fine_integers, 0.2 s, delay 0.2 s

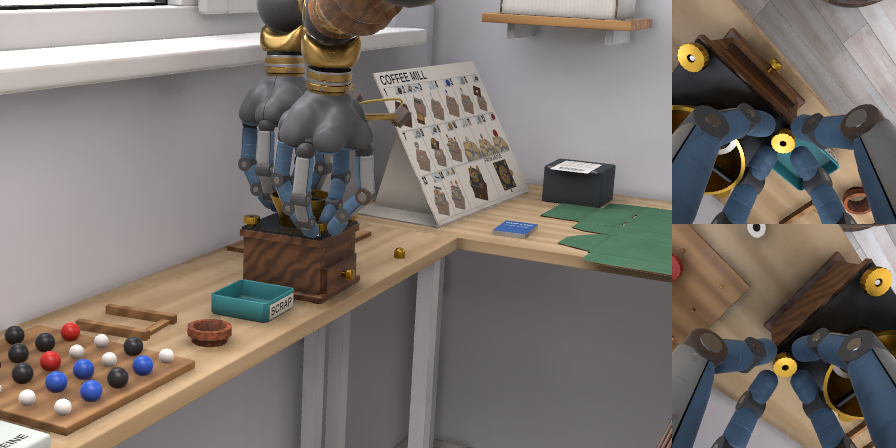R 607 17 116, -5 7 -100, 8 99 6, 26, tips 0 -23 178, 24 0 178, 0 23 179, -22 0 179. L 510 131 116, 6 -8 -100, -99 8 -7, 26, tips 0 23 178, 25 0 179, 0 -23 179, -23 0 178. Camera 7 1529 461, 32 -92 -23, -94 -33 4
60683,1702,11560,-1228,-30805,-995,2630,0,-2270,17786,2393,-34,17846,-32,2320,17914,-2236,27,17851,50991,13125,11577,21186,-23035,1518,2605,0,2257,17764,2483,26,17889,3,-2308,17878,-2277,-48,17828

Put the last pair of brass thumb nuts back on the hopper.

60809,1503,13866,-1235,-30806,-991,2631,0,-2253,17780,2449,-17,17877,-31,2398,17983,-2251,28,17849,50863,13202,13824,21197,-23035,1499,2637,0,2194,17763,2377,-74,17895,22,-2268,17823,-2308,-48,17799
